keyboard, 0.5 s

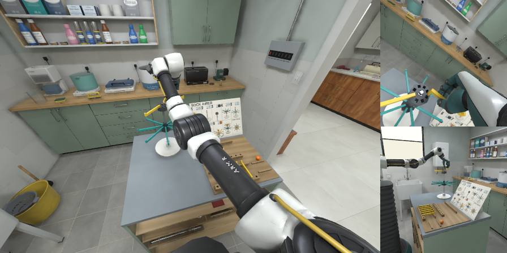R -112 299 673, -4 100 2, -24 -3 97, 4, tips 15 37 125, 23 56 125, 6 55 126, -10 43 56, -22 42 51. Base. Camera 692, 0 60 80, 100 0 0

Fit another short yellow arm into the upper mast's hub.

> s1 x4
